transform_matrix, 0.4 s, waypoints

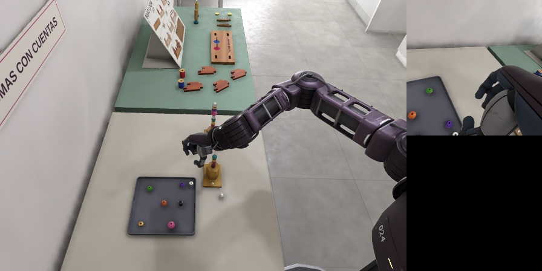R 573 -222 165, 22 24 -94, 72 -69 -1, 18, tips 14 19 90, 14 61 91, 5 37 62, -8 34 56, -18 33 50. Base. Camera 481 272 832, 8 -66 -74, -99 -15 3
matrix: 0.656 0.721 0.223 0.573 0.679 -0.693 0.240 -0.222 0.328 -0.006 -0.945 0.165; gripper: 0.018; thumb: 0.014 0.019 0.090; index: 0.014 0.061 0.091; middle: 0.005 0.037 0.062; ring: -0.008 0.034 0.056; little: -0.018 0.033 0.050
base: 0.000 0.000 0.000

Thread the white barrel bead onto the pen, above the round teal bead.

matrix: 0.646 0.763 -0.024 0.574 0.763 -0.645 0.024 -0.220 0.003 -0.034 -0.999 0.031; thumb: 0.014 0.018 0.090; index: 0.013 0.061 0.091; little: -0.018 0.033 0.049
